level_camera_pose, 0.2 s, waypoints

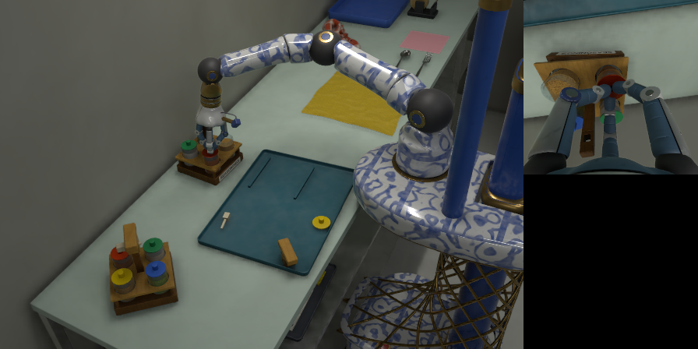R -223 994 1351, -12 99 -9, -87 -15 -47, 6, tips 0 -8 143, 12 5 144, -11 4 144. Base. Camera 1927, -4 63 77, 100 7 0
R444749588488599491413485453006t500500500i500500500m500500500 B500500500

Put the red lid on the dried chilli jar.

R444748588489599492413486453007t500499500i501501500m499500500
